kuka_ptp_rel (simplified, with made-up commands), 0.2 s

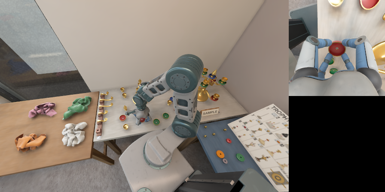R joints 85 -111 12 139 0 29 82, 309 -52 851, 0 0 -100, 55 -84 0, 49, tips 0 -34 157, 34 0 157, 0 35 157, -34 0 157. Torso joints 583. Base. Head -33 51. Camera 4 122 1549, 53 -34 -77, -54 -84 0

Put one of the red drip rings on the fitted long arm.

PTP_REL {A1 0.04, A2 4.18, A3 -7.37, A4 -3.53, A5 -0.03, A6 10.76, A7 -3.99}
GRIP(34.7)
